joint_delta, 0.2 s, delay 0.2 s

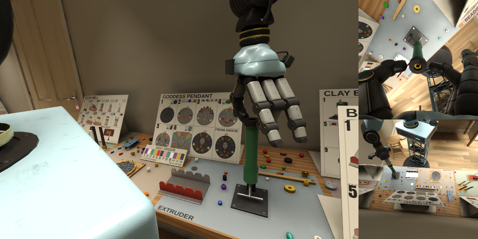R joints -54 31 -58 131 42 39 83, 528 39 1011, 0 -1 -100, -46 -89 1, 47, tips 0 -36 159, 30 103 173, 0 34 161, -30 112 168. Torso joints 566. Camera 153 -163 1141, 59 77 -26, 78 -62 -8

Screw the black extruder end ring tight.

R414441411508417536565513t500493507i500520485m500507508r500510493
